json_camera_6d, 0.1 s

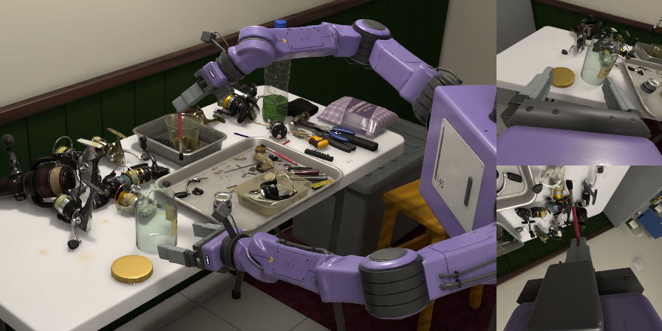R -146 -132 1796, -78 57 26, -28 4 -96, 4. L -131 148 1634, -79 -9 61, 60 -35 72, 94. Camera 998, 4 -88 -47
{"right": {"position": [-0.146, -0.132, 1.796], "rotation": [0.554, 0.823, -0.126, -0.282, 0.044, -0.958], "gripper": 0.004}, "left": {"position": [-0.131, 0.148, 1.634], "rotation": [-0.149, -0.932, -0.330, 0.600, -0.350, 0.719], "gripper": 0.094}}

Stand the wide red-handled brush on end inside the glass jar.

{"right": {"position": [-0.169, -0.099, 1.733], "rotation": [0.601, 0.784, 0.155, -0.076, 0.249, -0.966], "gripper": 0.000}, "left": {"position": [-0.131, 0.148, 1.634], "rotation": [-0.151, -0.932, -0.330, 0.601, -0.352, 0.718], "gripper": 0.094}}
